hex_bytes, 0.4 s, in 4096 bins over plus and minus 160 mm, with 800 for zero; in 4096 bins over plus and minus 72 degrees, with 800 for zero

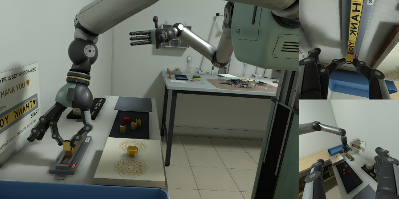R -11 28 1111, -44 7 -89, -88 12 45, 126, tips 0 -75 145, 23 74 147, 0 74 147, -23 74 147. L -192 283 565, -9 94 -34, 99 10 2, 13, tips 0 16 144, 23 -78 145, 0 -15 146, -23 -80 144. Base. Camera 1152, 2 27 96, 100 -7 0

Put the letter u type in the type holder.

800800800800800800000800800800800800800800800800800800800807802811800800800FFF80080080080080080080080080080082B810800800800
